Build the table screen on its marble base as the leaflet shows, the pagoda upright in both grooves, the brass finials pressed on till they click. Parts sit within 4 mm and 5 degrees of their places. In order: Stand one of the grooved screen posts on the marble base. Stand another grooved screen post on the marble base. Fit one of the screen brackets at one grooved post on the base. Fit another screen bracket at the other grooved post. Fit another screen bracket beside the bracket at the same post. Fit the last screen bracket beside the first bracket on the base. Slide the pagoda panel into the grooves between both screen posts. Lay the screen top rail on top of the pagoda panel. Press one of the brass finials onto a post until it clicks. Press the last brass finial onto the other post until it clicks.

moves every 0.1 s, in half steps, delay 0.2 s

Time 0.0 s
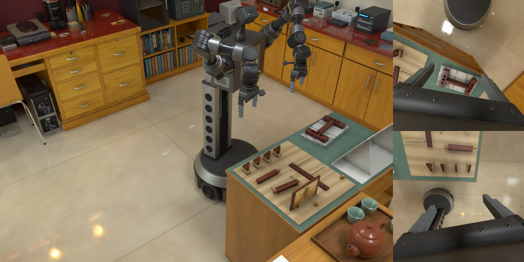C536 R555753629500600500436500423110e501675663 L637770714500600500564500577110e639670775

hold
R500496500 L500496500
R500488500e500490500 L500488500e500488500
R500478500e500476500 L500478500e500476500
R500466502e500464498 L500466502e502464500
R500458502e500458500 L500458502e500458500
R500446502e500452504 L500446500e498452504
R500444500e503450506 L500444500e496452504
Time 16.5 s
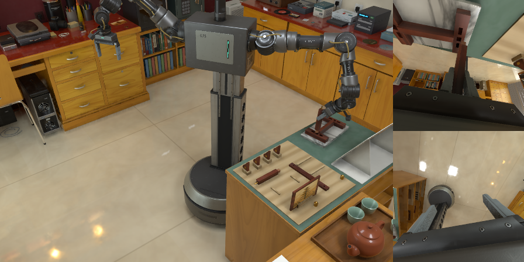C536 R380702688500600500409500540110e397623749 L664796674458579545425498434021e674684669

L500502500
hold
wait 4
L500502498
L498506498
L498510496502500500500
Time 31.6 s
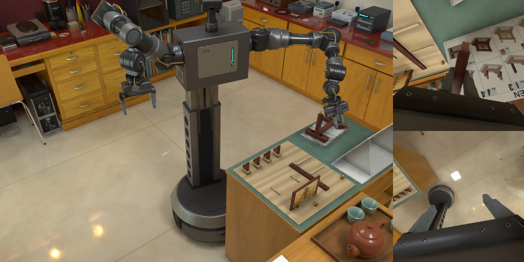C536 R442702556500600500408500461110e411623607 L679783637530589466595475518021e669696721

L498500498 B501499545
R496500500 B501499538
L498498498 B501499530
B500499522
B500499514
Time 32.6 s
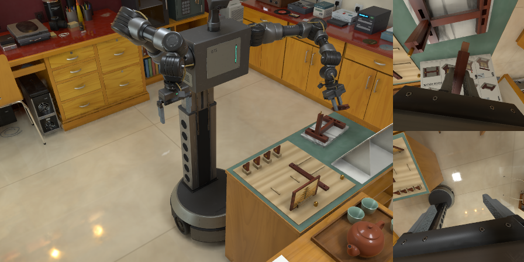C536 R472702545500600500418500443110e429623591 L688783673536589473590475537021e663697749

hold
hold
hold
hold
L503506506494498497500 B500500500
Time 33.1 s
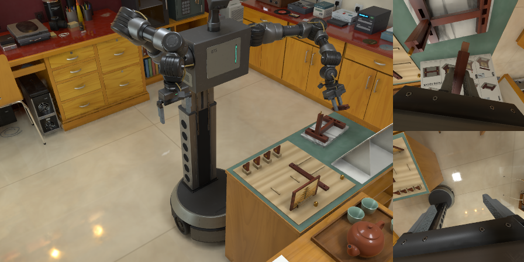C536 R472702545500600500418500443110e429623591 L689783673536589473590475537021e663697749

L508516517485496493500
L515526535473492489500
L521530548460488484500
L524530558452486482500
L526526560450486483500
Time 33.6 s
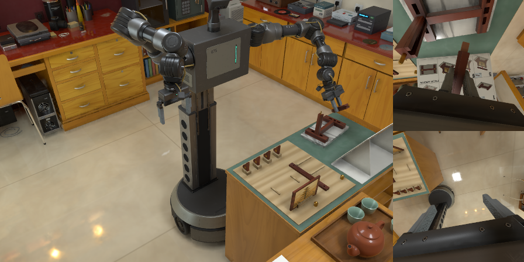C536 R473702545500600500418500443110e429623591 L691788678544581461586476545021e659698760

L528524560450488483500
L528526560450488483500
L528528562448490481500
L528530564446490481500
L522532562450494483500
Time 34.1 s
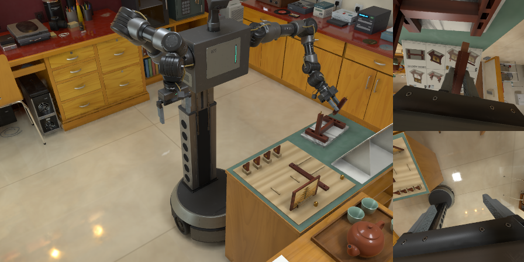C536 R472702545500600500418500443110e429623591 L698795692559552438577488563021e655704767

L514534547461496488500
L507534529473498493500e480586480
L501526512
L499518506496500498500
hold
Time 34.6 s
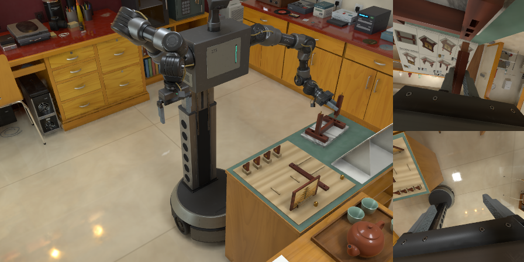C536 R473702545500600500418500443110e429623591 L701803703564527428575500567021e652725760

hold
hold
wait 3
L500502500
L500506502
L500510502
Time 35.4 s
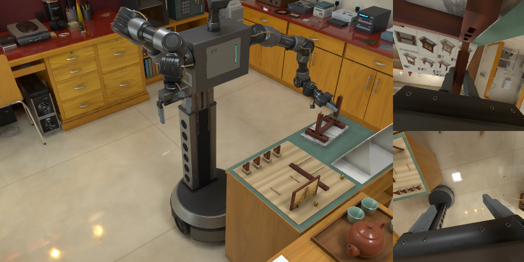C536 R472702545500600500418500443110e429623591 L701804703564526428575500567021e652726760

L500512502500498500500
L500512502
L498512500
L498512500
L500512500
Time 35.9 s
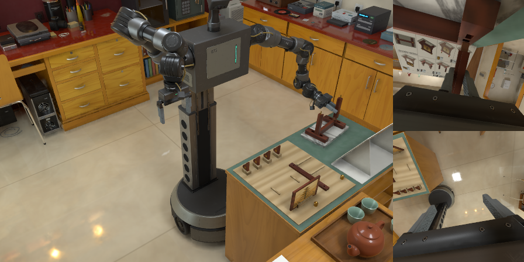C536 R472702545500600500418500443110e429623591 L702807703565526428574500567021e651729759

L500512500
L500514498
L500512500
L500512500
L500510500
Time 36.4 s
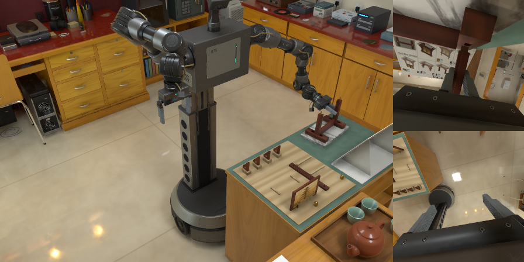C536 R473702545500600500418500443110e429623591 L701810703565526428574500567021e650732758

L500510500
L500510500
hold
L500506500500500500500
hold
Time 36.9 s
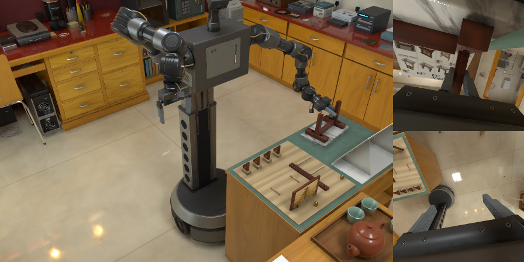C536 R472702545500600500418500443110e429623591 L701812703565526428574500567021e648735757

hold
L502502500500500500500
hold
hold
hold
L500500500
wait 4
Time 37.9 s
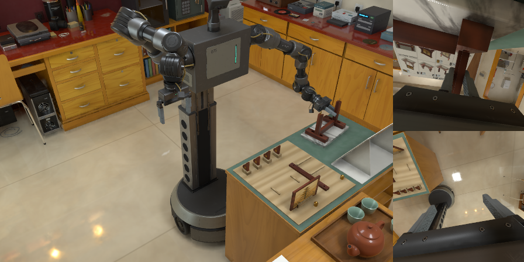C536 R472702545500600500418500443110e429623591 L701812703565525428574500567021e648735757

L500500500500500500521
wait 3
L500500500
hold
L496500502
L491498511
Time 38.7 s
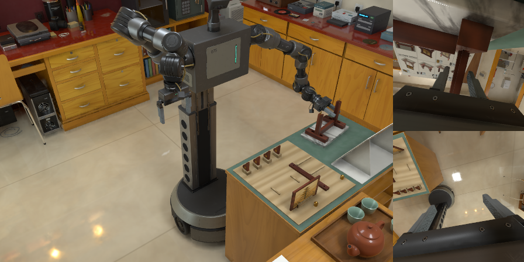C536 R472702545500600500418500443110e429623591 L701812703565525428574500567042e648735757

L482488522e496484524
L473470533e496468543
L471444533e503444550
L476414524
L487390511502502500486
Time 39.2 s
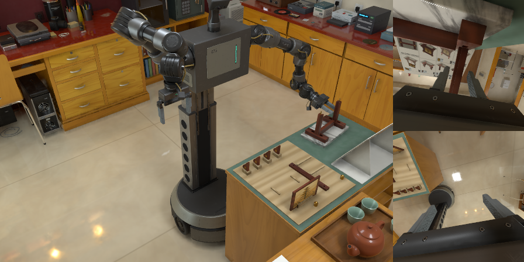C536 R473702545500600500418500443110e429623591 L696806709565526428574500567042e648729764

L494380497504502498500
L498388474511504493500
L493416444527510485500
L486448415544518476500
L475476390559526468500
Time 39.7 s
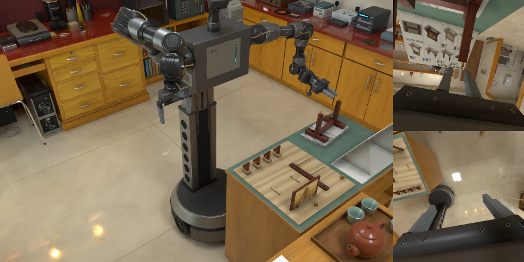C536 R472702545500600500418500443110e429623591 L694780705565529430575490565028e651702774

L466494379567532464500
L459500381571538463500
L451500388571542465500
L444500395569544465500
L437506406567548467500
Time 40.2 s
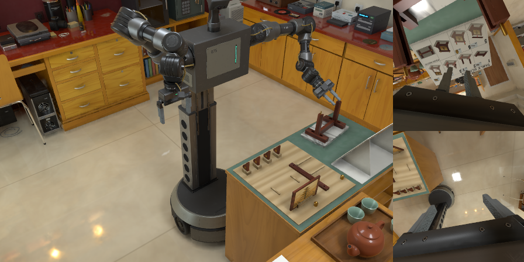C536 R473702545500600500418500443110e429623591 L685777676557550435577439521028e653701770

L431514412567552469500e529534425
L426522419565554470500e535532406
L421528425562558472500e533534386
L414534436560560476500
L406538443560564478500
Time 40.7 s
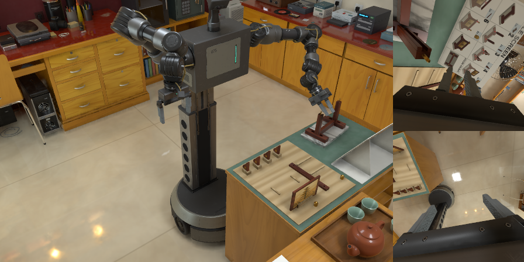C536 R472702545500600500418500443110e429623591 L668781654547569445550428451028e661709751

L403538451556566479500
L394538458556570481500
L389538468553570485500e492498332
L381538475551572487500e483470323
L378538483547574489500e469450326
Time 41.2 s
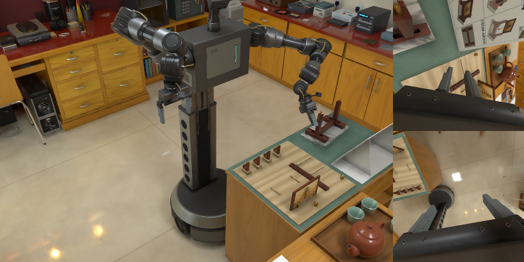C536 R473702545500600500418500443110e429623591 L642789641533585459494459409028e663715712

L370536490545576492500e451442324
L367536501542576496500e437454343
L368538508538572498500e429488368
L385540515532562501500
L413544514522546502500
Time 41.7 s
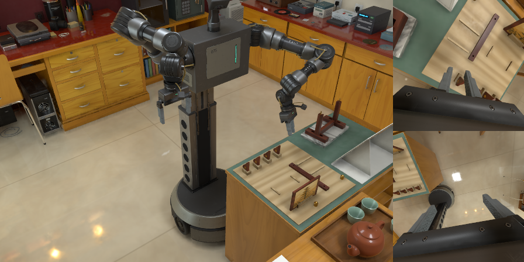C536 R472702545500600500418500443110e429623591 L611798638518595476434493426028e651705671

L449542509512528503500
L476534506506512501500
L494520503
hold
hold
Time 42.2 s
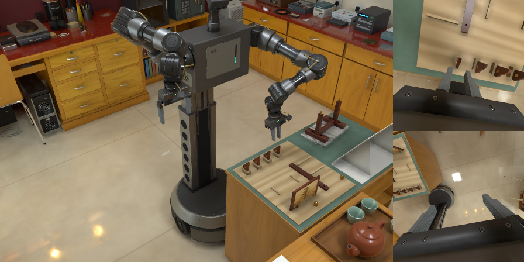C536 R473702545500600500418500443110e429623591 L598807640512598483418501443028e643712663

hold
hold
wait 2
L504512498
L506524495
L507544493
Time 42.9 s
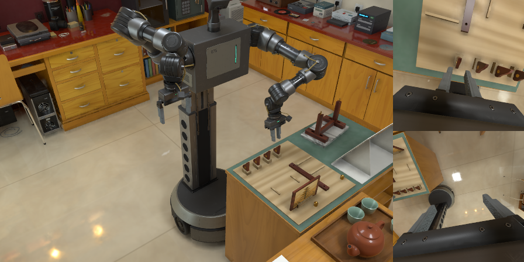C536 R472702545500600500418500443110e429624591 L598808640512598483418500442028e643713664

L507556491
L507558491
L507548491
L505532493
L502518498
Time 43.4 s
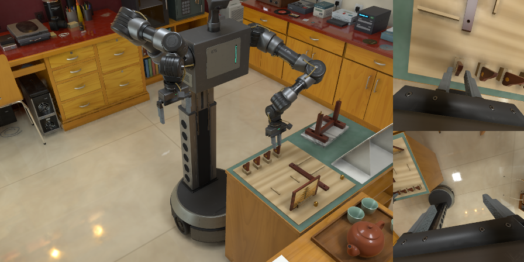C536 R472702545500600500418500443110e429624591 L600821638512598483418501442028e643722667

hold
hold
hold
L500500500500500500472
hold
hold
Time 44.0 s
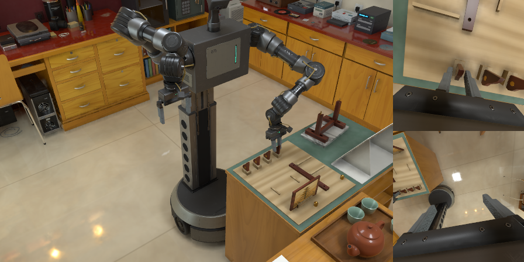C536 R472702545500600500418500443110e429624591 L600823638512598483418500442028e643724668

hold
hold
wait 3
L500490500
L502480502
L511466509e516472504
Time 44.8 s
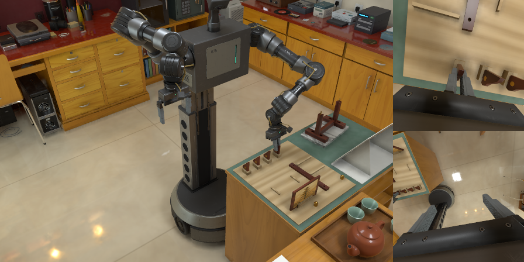C536 R472702545500600500418500443110e429624591 L600822638512598483418500442009e643723668

L526460522e530464519
L557464547500496500500e549460552
L578472565500494500500
L600478583500494500500
L607484590500494500500
